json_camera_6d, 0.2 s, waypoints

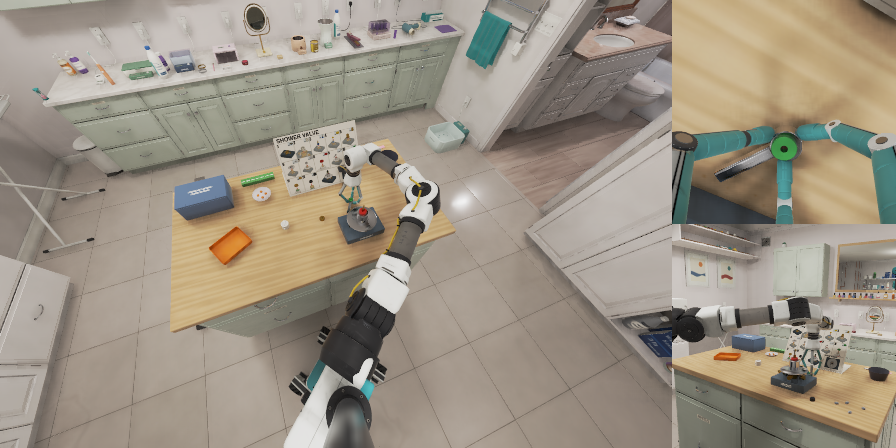R 78 -125 1182, 0 52 85, 96 -25 15, 26, tips 0 -17 198, 17 11 199, -17 11 199. Base. Head -59 58. Camera 1837, 0 -52 -85
{"arm": {"position": [0.078, -0.125, 1.182], "rotation": [-0.291, -0.815, 0.502, 0.957, -0.248, 0.151], "gripper": 0.026, "thumb": [0.000, -0.017, 0.198], "index": [0.017, 0.011, 0.199], "middle": [-0.017, 0.011, 0.199]}, "base": [0.000, 0.000, 0.000], "head": [-1.025, 1.014]}

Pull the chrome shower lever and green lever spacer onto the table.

{"arm": {"position": [0.078, -0.125, 1.182], "rotation": [-0.284, -0.816, 0.504, 0.959, -0.243, 0.148], "gripper": 0.026, "thumb": [0.000, -0.018, 0.198], "index": [0.018, 0.011, 0.199], "middle": [-0.018, 0.011, 0.199]}, "base": [0.000, 0.000, 0.000], "head": [-1.024, 1.014]}
